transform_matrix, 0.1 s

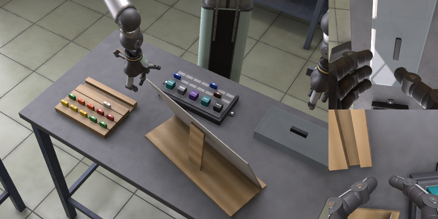R 481 -322 957, -8 3 -100, -88 46 8, 15, tips 0 -17 145, 23 100 132, 0 15 146, -23 102 129. L 587 277 1056, -6 3 -100, 89 -45 -7, 29, tips 0 24 145, 23 -23 147, 0 -23 147, -23 -23 147. Base. Camera 1553 -99 2075, -65 -8 -76, -11 99 -1
right matrix: -0.464 -0.883 -0.075 0.481 -0.886 0.463 0.026 -0.322 0.012 0.079 -0.997 0.957; gripper: 0.015; thumb: 0.000 -0.017 0.145; index: 0.023 0.100 0.132; middle: 0.000 0.015 0.146; ring: -0.023 0.102 0.129
left matrix: 0.452 0.890 -0.062 0.587 0.892 -0.450 0.033 0.277 0.001 -0.071 -0.998 1.056; gripper: 0.029; thumb: 0.000 0.024 0.145; index: 0.023 -0.023 0.147; middle: 0.000 -0.023 0.147; ring: -0.023 -0.023 0.147
base: 0.000 0.000 0.000

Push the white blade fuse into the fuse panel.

right matrix: -0.464 -0.883 -0.074 0.501 -0.886 0.464 0.023 -0.370 0.014 0.076 -0.997 0.957; thumb: 0.000 -0.018 0.145; index: 0.023 0.103 0.128; ring: -0.023 0.102 0.130
left matrix: 0.452 0.890 -0.062 0.587 0.892 -0.450 0.033 0.277 0.001 -0.071 -0.997 1.056; gripper: 0.030; thumb: 0.000 0.025 0.145
